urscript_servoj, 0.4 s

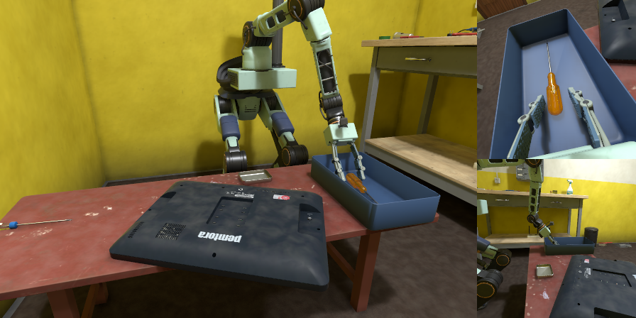R joints -6 72 22 110 36 -51 154, 559 170 35, 64 -4 -76, -7 -100 0, 58. Torso joints 122. Camera 1342 -416 443, -91 22 -36, 24 97 -1
servoj([-0.1069, 1.2637, 0.3903, 1.9157, 0.6233, -0.8833, 2.6870])
rq_move(149)
set_torso([0.122])

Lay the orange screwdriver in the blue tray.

servoj([-0.1014, 1.1960, 0.4117, 2.0000, 0.6474, -0.9054, 2.6919])
rq_move(119)
